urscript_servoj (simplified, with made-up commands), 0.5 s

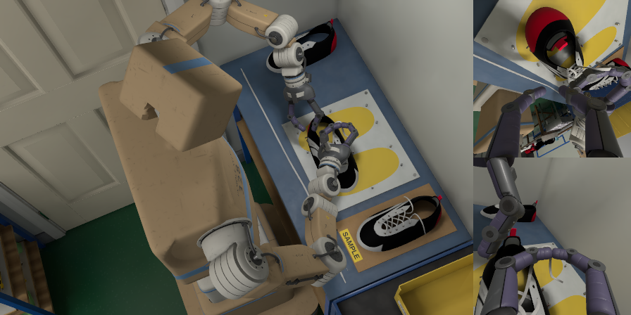R joints 39 5 -96 63 25 -4 120, 457 112 133, 61 77 -21, 78 -52 35, 0, tips 0 -7 130, 0 6 131. L joints 60 42 -80 96 -56 2 -86, 363 145 127, -2 -57 -82, 76 -54 35, 20, tips 0 19 146, 0 -18 146. Torso joints 621. Base. Camera 51 -580 1660, 5 43 -90, 92 -37 -12
right: servoj([0.6834, 0.0916, -1.6739, 1.1061, 0.4443, -0.0723, 2.0899])
right: rq_move(255)
right: set_thumb([0.000, -0.007, 0.130])
right: set_index([0.000, 0.006, 0.131])
left: servoj([1.0482, 0.7402, -1.3935, 1.6670, -0.9789, 0.0387, -1.4986])
left: rq_move(215)
left: set_thumb([0.000, 0.019, 0.146])
left: set_index([0.000, -0.018, 0.146])
set_torso([0.621])
set_base([0.000, 0.000, 0.0000])

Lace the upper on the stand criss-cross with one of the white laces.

right: servoj([0.5843, 0.0775, -1.4772, 1.1405, 0.3787, -0.1367, 2.4555])
right: set_thumb([0.000, -0.002, 0.127])
right: set_index([0.000, -0.002, 0.125])
left: servoj([1.0485, 0.7403, -1.3932, 1.6665, -0.9790, 0.0398, -1.4988])
left: set_thumb([0.000, 0.018, 0.146])
left: set_index([0.000, -0.017, 0.147])
set_base([0.000, 0.000, -0.0001])
